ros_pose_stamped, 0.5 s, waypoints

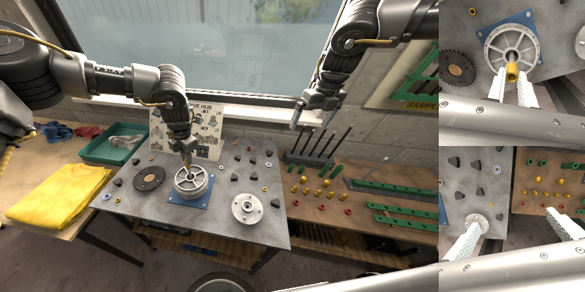R 521 -377 321, 0 0 -100, 0 -100 0, 110. L 519 66 200, 0 0 -100, -78 -63 0, 20. Base. Head -7 43. Camera 133 -10 614, 73 -9 -68, -12 -99 0
right_pose: {position: {x: 0.5209, y: -0.3772, z: 0.3206}, orientation: {x: -1.000, y: 0.000, z: 0.000, w: 0.000}}
right_gripper: {position: 0.1100}
left_pose: {position: {x: 0.5192, y: 0.0661, z: 0.2002}, orientation: {x: -0.902, y: 0.431, z: 0.000, w: 0.001}}
left_gripper: {position: 0.0200}
base: {forward: 0.0000, left: 0.0000, turn_left: 0.000}
head: {pan: -0.123, tilt: 0.745}

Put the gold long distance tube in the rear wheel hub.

right_pose: {position: {x: 0.5207, y: -0.3772, z: 0.3207}, orientation: {x: -1.000, y: 0.000, z: 0.000, w: 0.000}}
left_pose: {position: {x: 0.5183, y: 0.0667, z: 0.1701}, orientation: {x: -0.902, y: 0.431, z: 0.000, w: 0.001}}
left_gripper: {position: 0.0003}
base: {forward: 0.0001, left: 0.0000, turn_left: 0.000}
